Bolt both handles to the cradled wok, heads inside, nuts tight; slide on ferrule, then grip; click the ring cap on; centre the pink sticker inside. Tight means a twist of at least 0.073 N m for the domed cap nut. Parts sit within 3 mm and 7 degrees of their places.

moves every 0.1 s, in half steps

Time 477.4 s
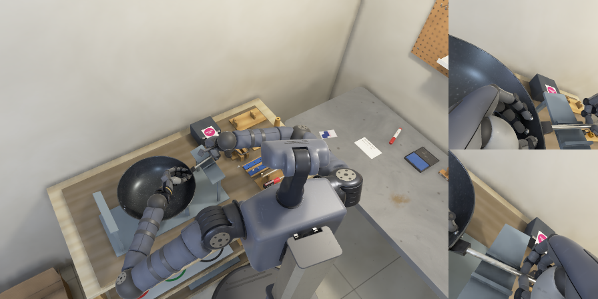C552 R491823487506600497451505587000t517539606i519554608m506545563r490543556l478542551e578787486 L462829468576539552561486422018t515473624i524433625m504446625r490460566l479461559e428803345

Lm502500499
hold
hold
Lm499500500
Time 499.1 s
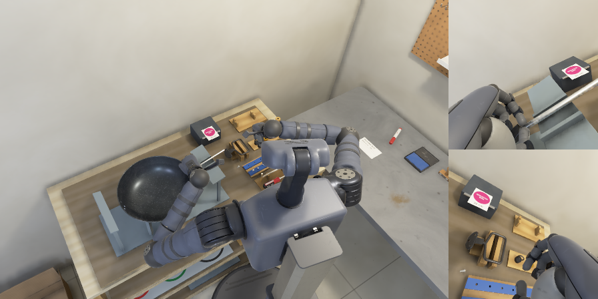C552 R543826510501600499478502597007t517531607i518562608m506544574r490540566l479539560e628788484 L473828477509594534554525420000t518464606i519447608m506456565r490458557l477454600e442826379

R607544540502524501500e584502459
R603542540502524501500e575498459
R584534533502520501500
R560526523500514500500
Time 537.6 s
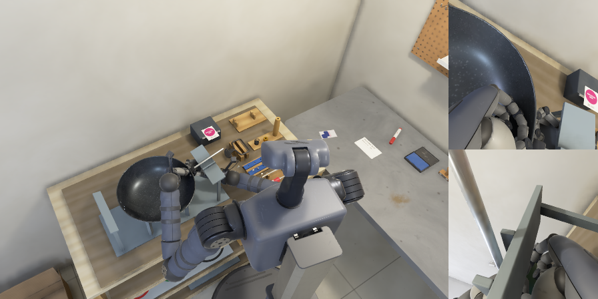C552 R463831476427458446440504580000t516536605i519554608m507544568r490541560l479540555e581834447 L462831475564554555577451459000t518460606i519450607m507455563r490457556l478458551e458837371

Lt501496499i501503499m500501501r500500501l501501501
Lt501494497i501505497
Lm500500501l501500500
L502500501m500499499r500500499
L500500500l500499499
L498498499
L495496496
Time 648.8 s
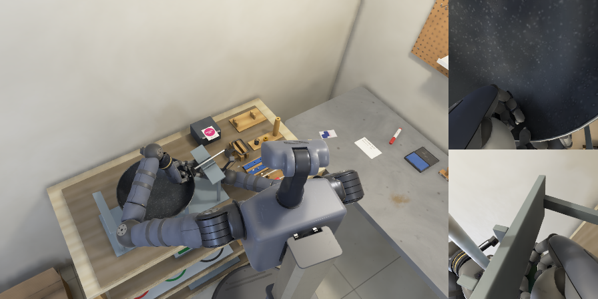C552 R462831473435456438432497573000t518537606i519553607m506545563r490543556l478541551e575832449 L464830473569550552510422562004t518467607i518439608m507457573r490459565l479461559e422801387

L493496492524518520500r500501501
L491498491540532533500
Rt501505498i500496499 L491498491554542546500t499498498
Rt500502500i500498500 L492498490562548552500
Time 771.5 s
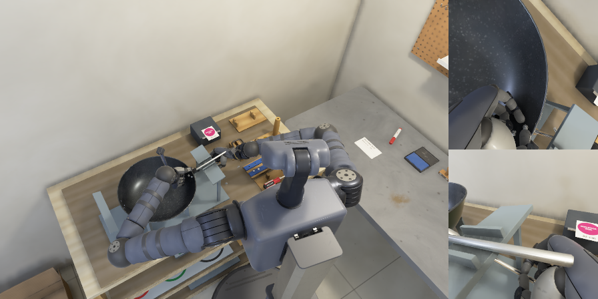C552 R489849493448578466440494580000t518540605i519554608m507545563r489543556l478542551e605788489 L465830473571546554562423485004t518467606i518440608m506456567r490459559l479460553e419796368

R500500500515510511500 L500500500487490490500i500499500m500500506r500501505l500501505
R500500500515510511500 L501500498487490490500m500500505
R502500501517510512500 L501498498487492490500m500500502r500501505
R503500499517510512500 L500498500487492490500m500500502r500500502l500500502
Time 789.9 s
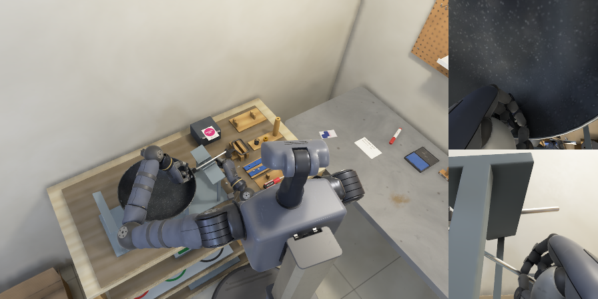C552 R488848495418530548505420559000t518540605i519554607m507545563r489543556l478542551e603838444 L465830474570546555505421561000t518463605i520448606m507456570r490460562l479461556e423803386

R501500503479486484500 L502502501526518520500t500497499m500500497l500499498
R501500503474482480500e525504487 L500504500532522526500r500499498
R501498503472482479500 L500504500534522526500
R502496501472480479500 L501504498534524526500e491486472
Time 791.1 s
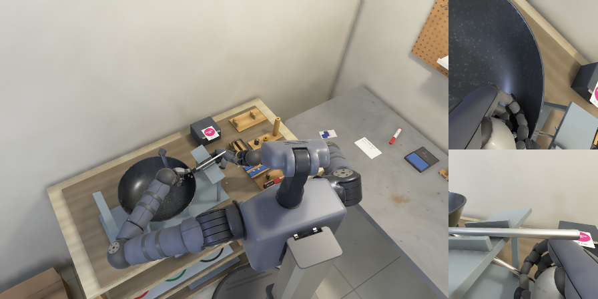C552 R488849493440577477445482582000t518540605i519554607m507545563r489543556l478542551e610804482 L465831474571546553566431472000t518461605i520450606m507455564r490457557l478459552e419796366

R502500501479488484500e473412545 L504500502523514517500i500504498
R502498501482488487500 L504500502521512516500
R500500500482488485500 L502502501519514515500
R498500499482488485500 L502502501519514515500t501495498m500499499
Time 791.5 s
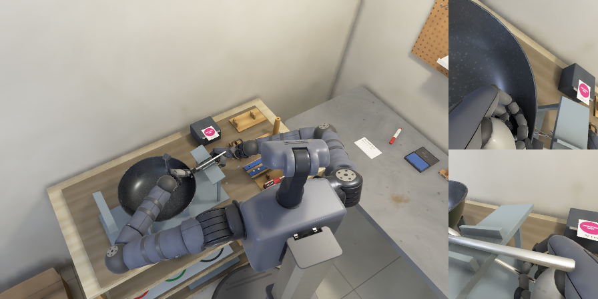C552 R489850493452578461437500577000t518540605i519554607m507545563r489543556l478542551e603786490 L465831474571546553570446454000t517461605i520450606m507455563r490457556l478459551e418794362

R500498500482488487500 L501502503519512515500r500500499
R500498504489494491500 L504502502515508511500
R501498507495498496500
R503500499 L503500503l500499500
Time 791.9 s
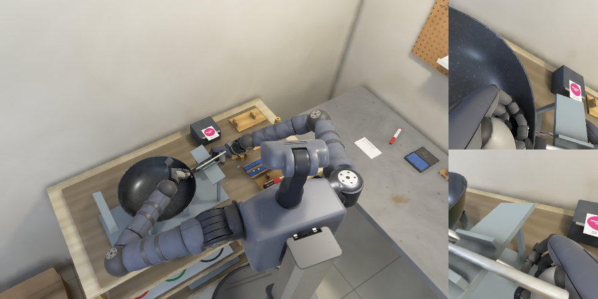C552 R489849493460578452433511573000t518540605i519554607m507545563r489543556l478542551e595771493 L465831474570547553571457444000t517461605i520450606m507454562r490457556l478459551e419793360

hold
hold
L502500501472482479500
L502500501447464461500t501496499i500502499m500501502r500500501l501501501
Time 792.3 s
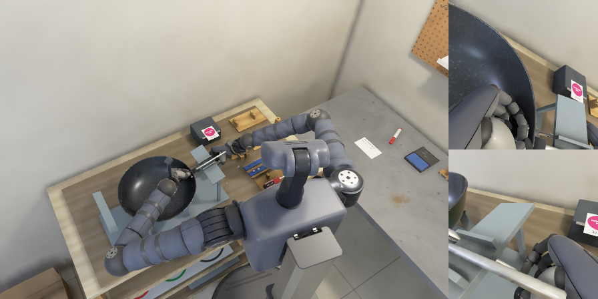C552 R489849493460578452433511573000t518540605i519554607m507545563r489543556l478542551e595771493 L465831474571546554571449451000t517461605i520450606m507454562r490457556l478458551e419794361

R503502499505504504500 L502498501455470469500t500501500i499496500m500502506r500501504l501502503e499512541
R502502496511508509500e536556494 L503500499473484481500t500505501i498491501m499502509r500502508l501502505
R501500498515510511500 L503500499482488487500t500506501i499491501m499501505r500502505l501502507
R500496500517510512500 L503498499483490488500t500506502m500500502
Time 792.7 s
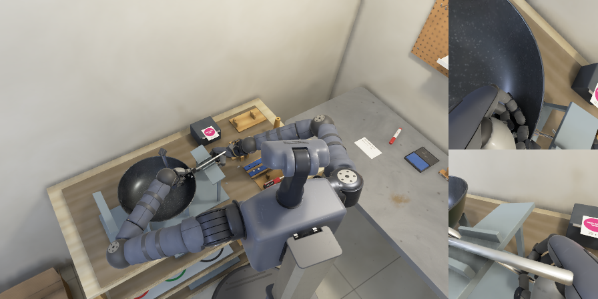C552 R489850493454578459436502577000t518540605i519554607m507545563r489543556l478542551e601780492 L465831474570547554565428478000t517463605i518442607m506457570r490459562l479460556e418796367

R502498501517512512500 L502498501485490489500t500505502m500500502r500500502
R502500501516512514500 L500500500485490489500t500502500r500500502
R502500501516510514500 L498500499484490491500t500500499m500500502r500500502l500500501
R500500500517510512500 L500498500484490491500t500499500m500500502r500500502
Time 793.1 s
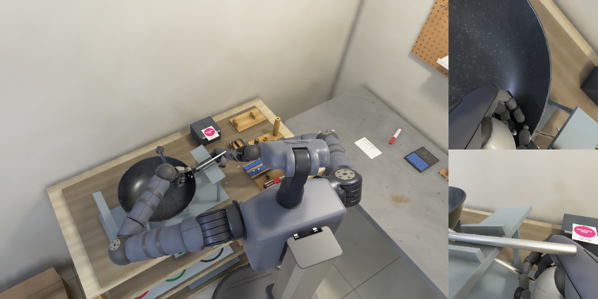C552 R489849493443578472443487581000t518540605i519554607m507545563r489543556l478542551e608797486 L465830473570548554561421492004t517467606i518440608m506457572r490459564l479461559e419797371

R500500500515510511500 L502500501485492489500
R501500498515510511500 L500500500485492489500
R501500498521514516500 L500500500480486486500m500499501
R501500498529520524500 L501498498473480481500
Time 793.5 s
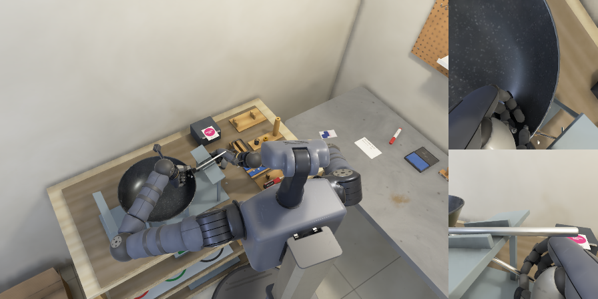C552 R488849494435575487452472583000t518540605i519554607m507545563r489543556l478542551e612810478 L465831473570548553553416507003t517467607i518440608m506457574r490459566l479461560e419798375

R502500496533522528500e507606402 L503498499469478477500
R501500498536524527500 L502498501467478476500
R499502497536524527500e484594381 L500500500467480476500
R501504498532524526500e477576386 L500500500470482478500
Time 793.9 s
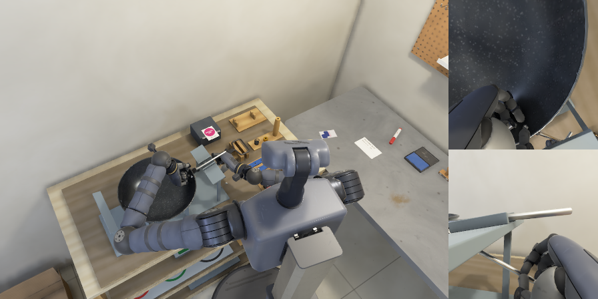C552 R488848495421559517474443578000t518540605i519554607m507545563r489543556l478542551e612832455 L465830473570549553534413535004t517467607i518440608m506456574r490459566l479461560e421800381

R503504499530522522500e474550416 L500498500472482479500
R501504498530520522500e474524455 L500498500472480479500
R499502497531520523500e472508490 L502498501471480481500
R497500497530518522500 L502500501473482481500
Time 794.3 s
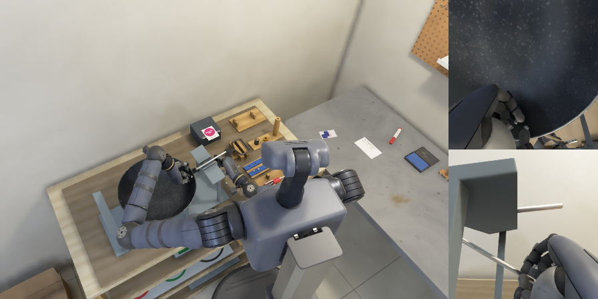C552 R489848495418540541497425566000t518540605i519554607m507545563r489543556l478542551e606838444 L465830473570549553514419557004t517467607i518440608m506456574r490459566l479461560e422802386

R497496497519510515500 L501502503483490488500
R499496497507504508500 L503500503
hold
L503500499500500500500
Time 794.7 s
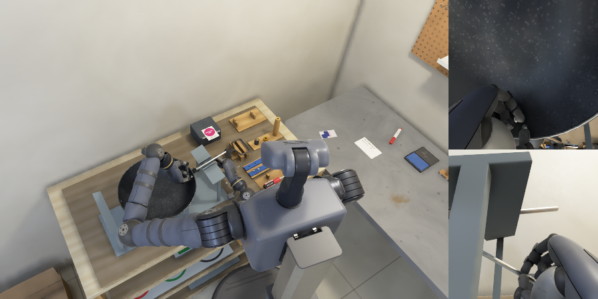C552 R488848495418529548506419559000t518540605i519554607m507545563r489543556l478542551e603838444 L466830474570549552507423563003t518466606i518440608m506456574r490459566l479461560e423802388

R500500500
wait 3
Lt500501500
L502502501
hold
R500500500
hold
hold
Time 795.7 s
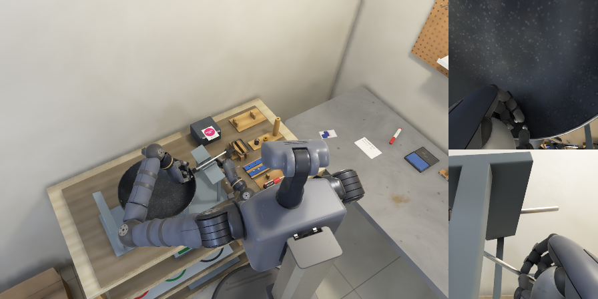C552 R488848495418530548506419559000t518540605i519554607m507545563r489543556l478542551e603838444 L466830474570549552507423563004t517467606i518440607m506456574r490459566l479461560e423802388

hold
Lt501500501
Li499499501
hold
hold
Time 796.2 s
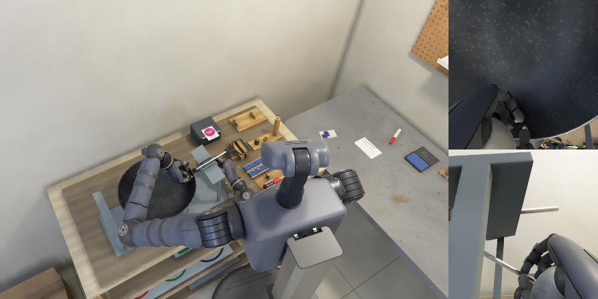C552 R488848495418530548506419559000t518540605i519554607m507545563r489543556l478542551e603838444 L466830473570549552507423563004t518467606i518440608m506456574r490459566l479461560e423802388

hold
Lt500499500i500501500
Lt500496500i501505500
hold
Lt500501500i501505500
Li500505500
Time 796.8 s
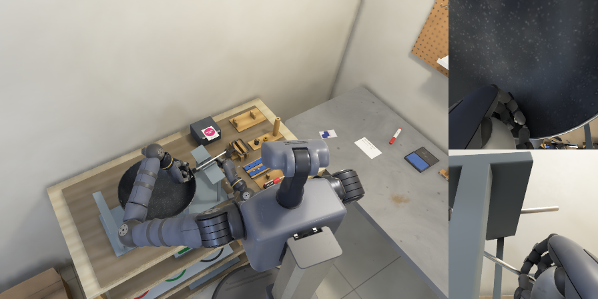C552 R488848495418530548506419559000t518540605i519554607m507545563r489543556l478542551e603838444 L466830474570549552507423563000t517465606i519444608m506456574r490459566l479461560e423802388

Li500505500
Lt500499499i500501499
Lt501495498i501502498m500500497r500500498l500500498
Lt501493497i501503497r500500497l501500497
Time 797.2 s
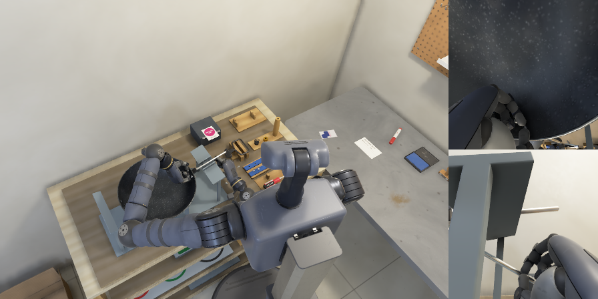C552 R488848495418530548506419559000t518540605i519554607m507545563r489543556l478542551e603838444 L466830473570549552507423563000t518466606i519446607m506456574r490459565l479461559e423802388

Lm500500497
Li501506497m500500497r500500497l501499497
Lm500500497r500500497
Lm500500497l500500498
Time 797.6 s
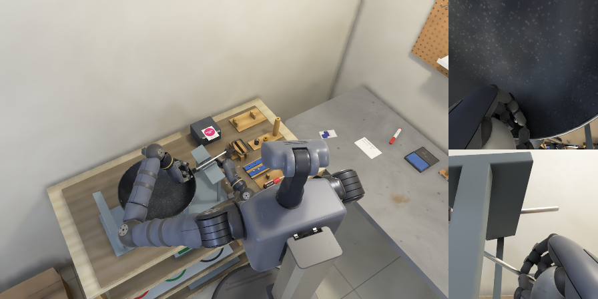C552 R488848495418530548506419559000t518540605i519554607m507545563r489543556l478542551e603838444 L466830473570549552507423563000t518465606i519446608m506456569r490459561l479460556e423802388

Lt500494497m500500497r500500497l500500498
hold
Lm500500497r500499497l500499498
R500500500494496495500 L502500501508506506500
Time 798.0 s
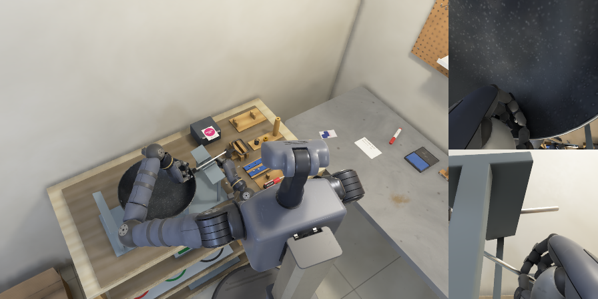C552 R488848495418530548506419559000t518540605i519554607m507545563r489543556l478542551e603838444 L466830474570549552507423563000t518465606i520446608m506456566r490459558l479460553e423802388

R501500503482488485500 L502502501521514516500m500500497l500499498
R501500503474484480500e527500493 L502502501531520523500m500499498r499499499
R501498503472482479500e522502490 L502502501534522526500
R502496501471480481500 L501502503534522526500
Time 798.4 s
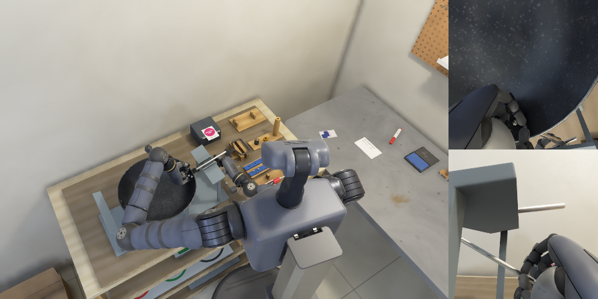C552 R488848495418547533489431571000t518540605i519554607m507545563r489543556l478542551e608838443 L466830473569549553527414544000t518465606i520446608m506455563r490458557l478459551e422801384

R499496502471480481500 L501502503534524526500r500499499l500499499
R497498501472480479500 L501500503534524526500
R499500502471480476500t505526481i509471469 L501500503534522526500
R500500500469480475500 L501502503538524528500
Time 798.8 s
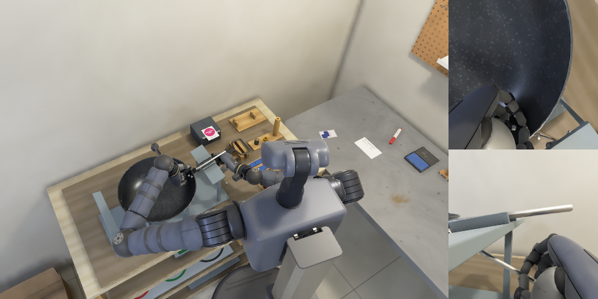C552 R488848495424564510468450580000t518540605i519554607m507545563r489543556l478542551e612829459 L465831474569549553549414516000t518465606i520446608m506455563r490457556l478458551e420799377

R500500500464478473500 L501502503542528532500
R499502502460474471500e489376611 L501500503545530536500
R500502504462476472500 L501500503544530533500
R503500503470482478500 L501500503535524525500
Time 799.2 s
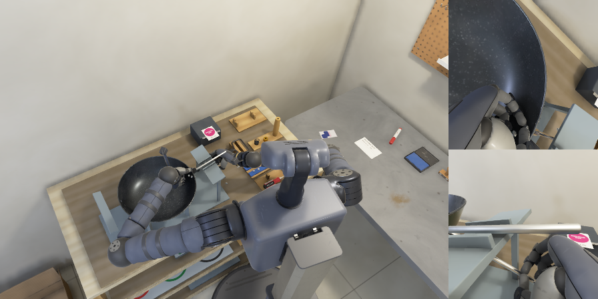C552 R488849493439576479446480582000t518540605i519554607m507545563r489543556l478542551e610805481 L465831474568549554568431477000t518465606i520446607m506455563r490457556l478458551e419796368

R503498503479486484500 L501500503525516518500
R502500501482488485500 L501500503521512516500
R501500503482488485500 L501500503521512516500
R499500502482488485500 L501500503519514515500
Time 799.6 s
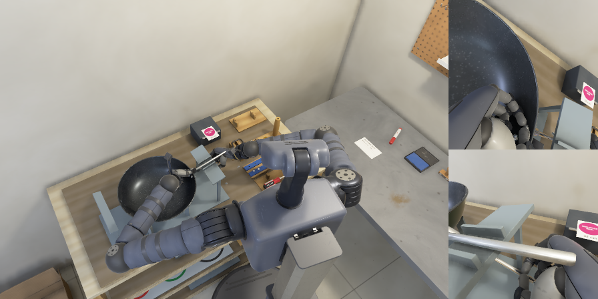C552 R489850493451578462437498578000t518540605i519554607m507545563r489543556l478542551e605788489 L465831474568548555573446458000t518465606i520446607m506455563r490457556l478458551e419795363

R499500497482488487500 L501500503519514515500
R500500500483492488500e442406516 L501500503518512513500
R502496505 L503500503510506507500
hold
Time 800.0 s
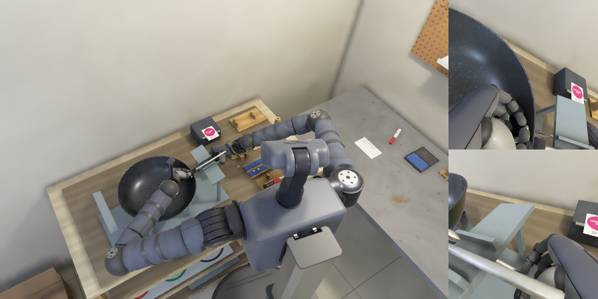C552 R489849493459578452433510574000t518540606i519554608m507545563r489543556l478542551e595771493 L465831474568548555573458446000t518465606i520446607m506455563r490457556l478458551e419794360

L504500502500500500500
hold
hold
R500500500
Lt501494497
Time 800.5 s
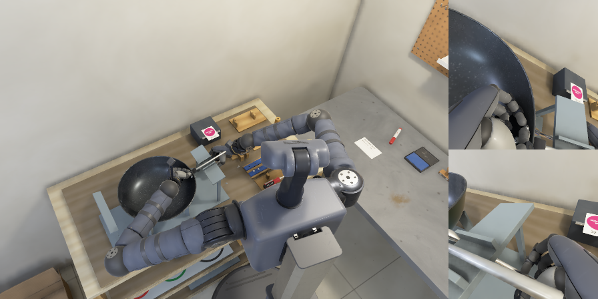C552 R489849493459578452433511574000t518540605i519554608m507545563r489543556l478542551e595771493 L465831474568548556573458446000t518465606i520446607m506455563r490457556l478458551e419794360

L502500501481486485500t500497499i500502499
L502500501455468464500t500501500i500499500
R502502496504502502500 L503498499453470463500t500502500i500498500e498510543
R502502496510506507500e526542496 L503498499469482477500t501504500i500496500
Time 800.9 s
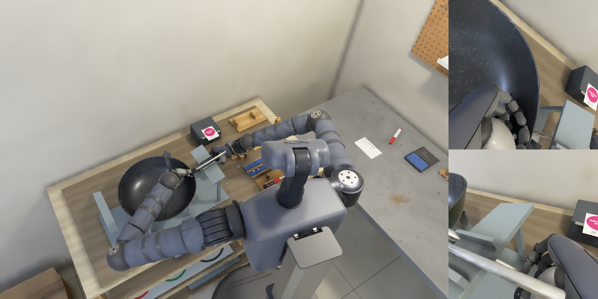C552 R489849493459578453433509574000t518540605i519554608m507545563r489543556l478542551e596772493 L465831474568548555570435470001t517466606i520445607m506455563r490457556l478458551e419795366

R501500498515508511500 L501500498480488486500
R500496500516510514500 L501500498483490488500t500501500
R502498501516512514500 L500500500485490489500
R502500501515512511500 L500500500485490489500
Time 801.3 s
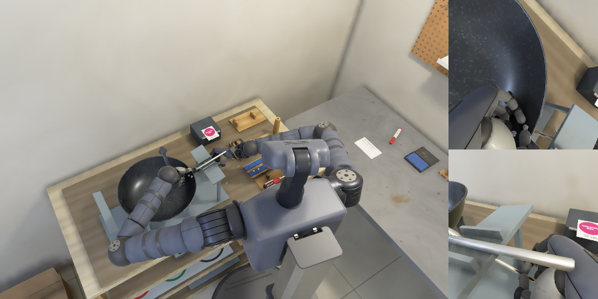C552 R489849493449578465439495579000t518540605i519554607m507545563r489543556l478542551e605788489 L465831474568549555565426485005t518468606i519442607m506455563r490457556l478458551e419797369

R500500500515510511500 L500500500485490489500i499498500m500500502r500501501l500501501
R500500500517510512500 L500498500485490489500
R500500500517510512500 L500500500485492489500t500499500i499498500m500501505r500500503l501501504
R501500498514510513500 L500498500485492489500m500501505r500501504l501501503
